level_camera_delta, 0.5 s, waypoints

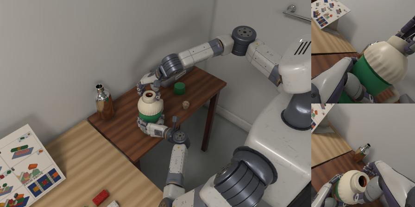R -51 777 808, 0 100 -1, -89 0 45, 70, tips 15 4 125, 21 89 126, 4 89 126, -12 89 122, -28 91 108. L -49 923 804, -19 25 95, 98 2 19, 96, tips 18 13 123, 23 -109 121, 6 -108 125, -11 -107 122, -28 -105 102. Base. Camera 1010, -2 72 70, 100 3 0

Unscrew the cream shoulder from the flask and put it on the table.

R498499501500626499501t500500500m500500500r500500500l500500500 L500506499500500498495t497457501i498535505m500526501r500515503l500500500 B500500500
